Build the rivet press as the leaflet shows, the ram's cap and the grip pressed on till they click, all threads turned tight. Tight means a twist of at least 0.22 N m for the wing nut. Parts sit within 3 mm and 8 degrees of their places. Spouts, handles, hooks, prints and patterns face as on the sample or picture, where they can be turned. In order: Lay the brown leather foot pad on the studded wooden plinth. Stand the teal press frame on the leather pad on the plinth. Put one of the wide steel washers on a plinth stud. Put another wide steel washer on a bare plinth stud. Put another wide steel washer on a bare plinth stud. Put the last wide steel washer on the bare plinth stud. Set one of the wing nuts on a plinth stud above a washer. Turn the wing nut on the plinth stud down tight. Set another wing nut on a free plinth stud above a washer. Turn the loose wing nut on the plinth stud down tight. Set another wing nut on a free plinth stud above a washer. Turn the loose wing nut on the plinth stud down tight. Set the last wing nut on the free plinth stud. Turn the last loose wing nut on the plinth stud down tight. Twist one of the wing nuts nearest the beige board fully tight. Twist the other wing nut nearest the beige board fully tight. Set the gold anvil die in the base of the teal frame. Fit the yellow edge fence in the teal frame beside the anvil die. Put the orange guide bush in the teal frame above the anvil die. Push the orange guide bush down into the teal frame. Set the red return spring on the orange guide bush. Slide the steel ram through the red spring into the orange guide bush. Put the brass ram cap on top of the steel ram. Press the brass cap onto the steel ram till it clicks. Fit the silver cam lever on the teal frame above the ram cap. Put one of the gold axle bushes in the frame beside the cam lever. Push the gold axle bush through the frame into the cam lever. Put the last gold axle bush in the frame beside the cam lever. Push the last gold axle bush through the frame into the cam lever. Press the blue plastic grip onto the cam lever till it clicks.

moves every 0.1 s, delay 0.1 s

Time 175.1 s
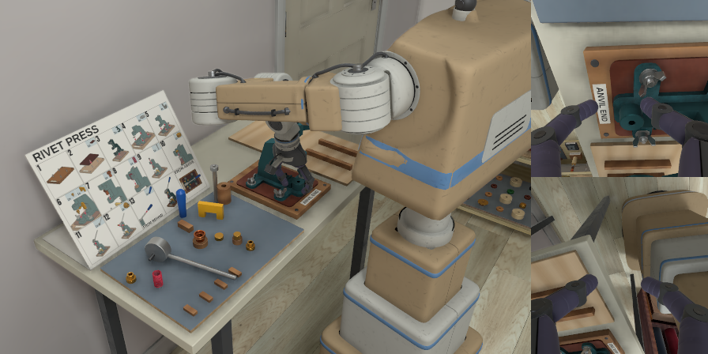C533 R602686585481597486556499417045t500469646i500530646e659594615 L519694533514597519419500559044t500530646i500470646e477608481

L500509501
L500508499
hold
hold
hold
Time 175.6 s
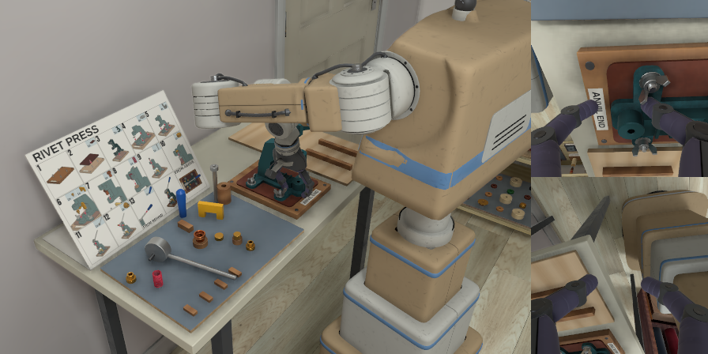C533 R602686585481597486556499417045t500469646i500530646e659594615 L519698534514597519419500559044t500531646i500470646e478610482

L502499496
L503499492
L503499492
L503500492
L502500493t500496499
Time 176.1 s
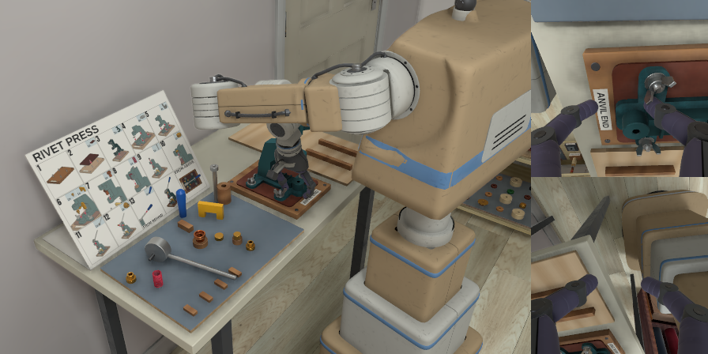C533 R602686585481597486556499417045t500469646i500530646e659594615 L520698533514597520419500559048t500534647i500470646e477611481

Lt500494499
Lt500492499
Lt500491499
Lt500490498
L500499494t500489498
Lt500489498
L501499494t500488498
Lt500487498
hold
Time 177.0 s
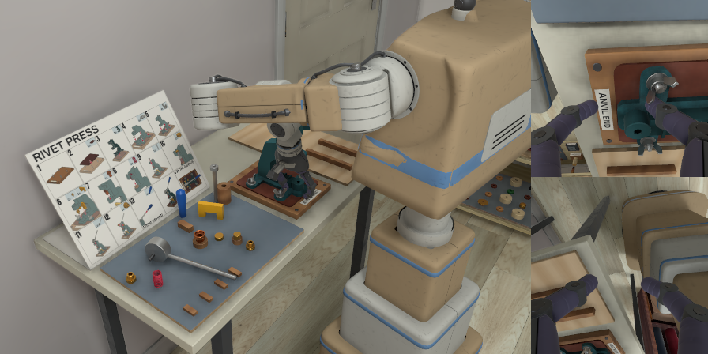C533 R602686585481597486556499417045t500469646i500530646e659594615 L520698532514597520420500560049t500535647i500470646e477611480

Lt500486497
Lt500485497
L500499498
L500499502t500484496
L500499502
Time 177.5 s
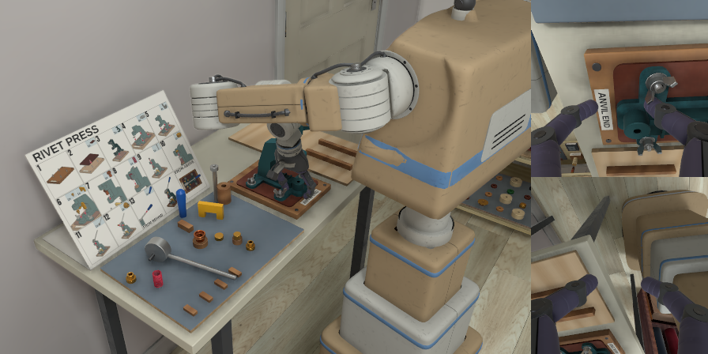C533 R602686585481597486556499417045t500469646i500530646e659594615 L520698533514597520420500560046t500533647i500470646e477611480

hold
hold
Lt500499500
Lt500503501
Lt500506502
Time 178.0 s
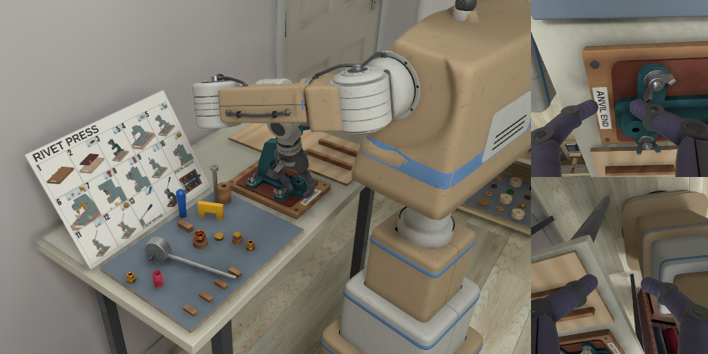C533 R602686585481597486556499417045t500469646i500530646e659594615 L520698533514597519420500559032t500519643i500470646e478611481

L499495499t500508502
L499488499t500510503
L497481497t500511503
L496478493t500509502
L494480490t500503500
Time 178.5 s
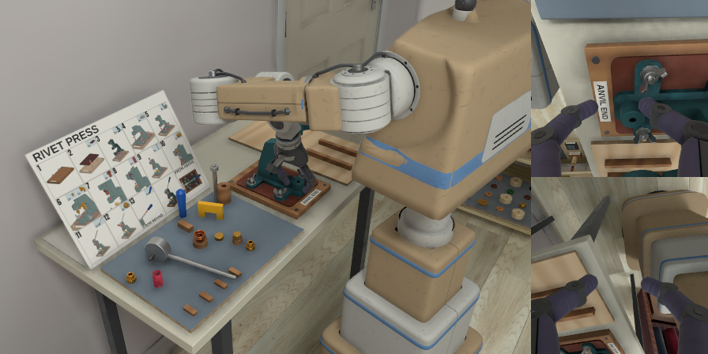C533 R602686585481597486556499417045t500469646i500530646e659594615 L519692533514597520419500559043t500530646i500470646e477608481

L494483489
L495488492e495489494
L498494495t500499500
hold
hold
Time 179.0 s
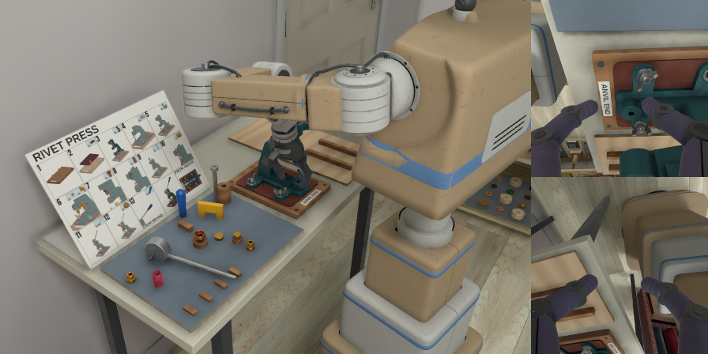C533 R602686585481597486556499417045t500469646i500530646e659594615 L517686529514597520419500559044t500531646i500470646e474602477

L500499499
B500500504
B500500516
B500499533
B500499550
B500500561
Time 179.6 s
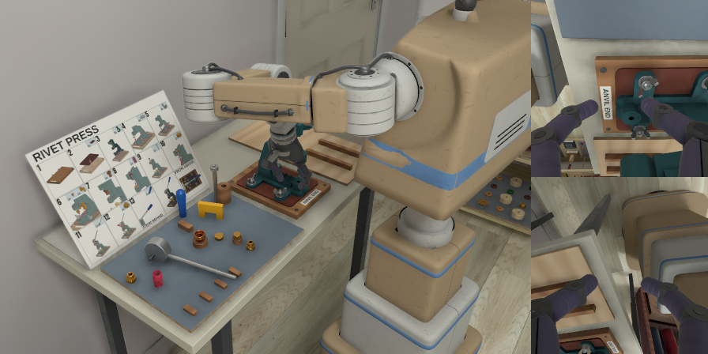C533 R598686585481597485560499420045t500469646i500530646e653594618 L516686526513597520417500555044t500531646i500470646e475602472

B500500567
B500499567
B501499560
B501500550
B500500536
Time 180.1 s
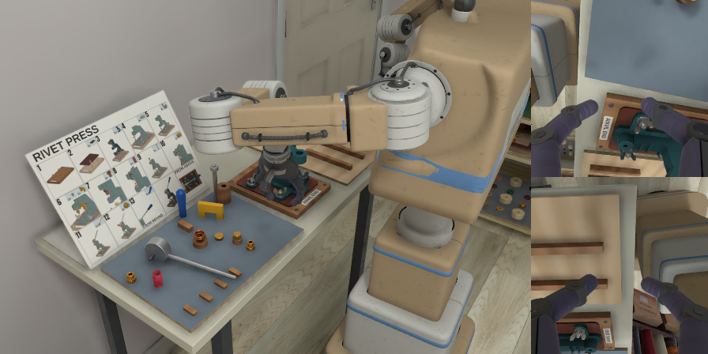C533 R576686584485597481577499436045t500469646i500530646e623594629 L510687507509597523406500535044t500531646i500470646e483602445

B500500517
hold
hold
R488500497 B500500500
R474500495
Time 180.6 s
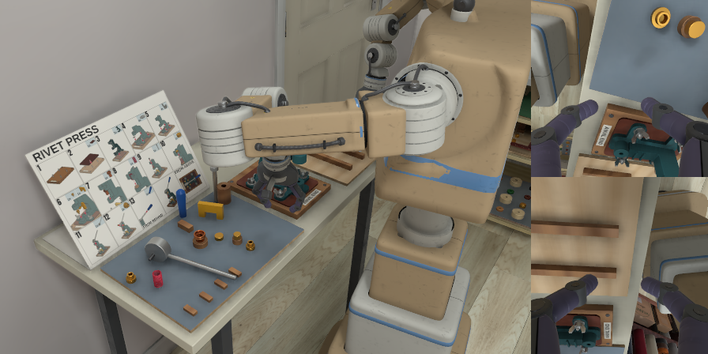C533 R570686582487597480581499441045t500469646i500530646e614594630 L509686502507597523404500528044t500531646i500470646e486602438

R458501493
R448501491
R442502489
R442502489
R441501490e452500475
